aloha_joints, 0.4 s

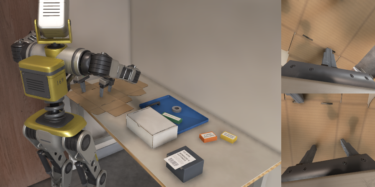R joints 60 10 -79 68 67 -73 -27, 488 14 17, 3 21 -98, 99 -14 0, 80. L joints 88 33 -123 87 95 -51 -47, 463 166 16, 0 -11 -99, -99 14 -2, 0. Torso joints 452. Base. Camera -962 -825 865, 82 33 -46, 38 -93 1
[1.536, 0.574, -2.153, 1.514, 1.656, -0.884, -0.814, 0.00, 1.053, 0.181, -1.381, 1.184, 1.162, -1.266, -0.467, 0.73, 0.452, 0.000, 0.000, 0.000]

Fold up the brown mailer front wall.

[1.547, 0.612, -2.188, 1.637, 1.565, -0.851, -0.533, 0.00, 1.066, 0.137, -1.383, 1.098, 1.212, -1.272, -0.683, 0.73, 0.452, 0.000, 0.000, 0.000]
